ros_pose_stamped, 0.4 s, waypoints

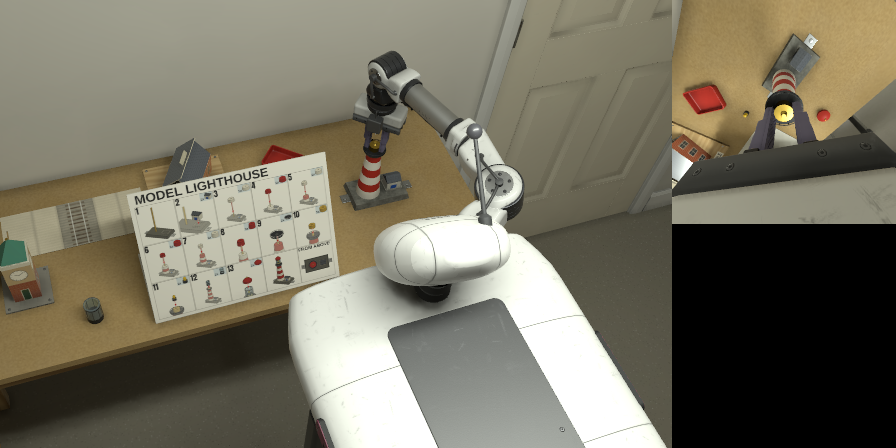R 768 -197 184, 0 0 -100, -68 -74 0, 25. Base. Camera -363 426 1548, 55 -27 -79, -35 -94 7
pose: {position: {x: 0.7683, y: -0.1974, z: 0.1836}, orientation: {x: -0.932, y: 0.362, z: 0.001, w: 0.000}}
gripper: {position: 0.0248}
base: {forward: 0.0000, left: 0.0000, turn_left: 0.000}

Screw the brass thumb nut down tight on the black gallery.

pose: {position: {x: 0.7686, y: -0.1976, z: 0.1837}, orientation: {x: -0.800, y: 0.600, z: 0.005, w: -0.001}}
gripper: {position: 0.0143}
base: {forward: 0.0000, left: 0.0002, turn_left: 0.000}
